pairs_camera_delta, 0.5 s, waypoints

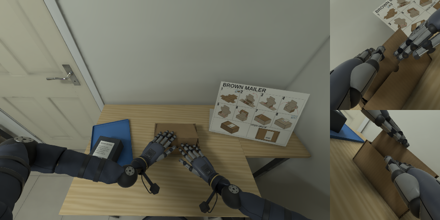R 121 270 665, -26 30 92, -48 -87 15, 29, tips 56 104 75, 26 141 100, 4 154 102, -17 142 101, -40 123 85. L -8 209 664, 29 31 90, -53 84 -12, 30, tips 55 -104 74, 27 -145 96, 4 -153 102, -18 -145 97, -40 -122 86. Base. Head 0 48. Camera 716, 0 -67 -74

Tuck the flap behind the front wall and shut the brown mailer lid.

R: position x=+0 y=+0 z=+0 rotation rx=-0.2 ry=+0.1 rz=+0.1 grip=+1 index index_x=+0 index_y=+3 index_z=-3 middle middle_x=+0 middle_y=+0 middle_z=+0 ring ring_x=-2 ring_y=+1 ring_z=-3 little little_x=+0 little_y=+0 little_z=+1 | L: position x=-1 y=+10 z=+6 rotation rx=-0.3 ry=-0.1 rz=+0.1 grip=-2 thumb thumb_x=+0 thumb_y=+0 thumb_z=+0 index index_x=-1 index_y=+5 index_z=+4 middle middle_x=+0 middle_y=+0 middle_z=+0 little little_x=+0 little_y=+0 little_z=-1 | base forward=+0 left=+0 turn_left=+0.1 | head pan=-0.1 tilt=+0.1
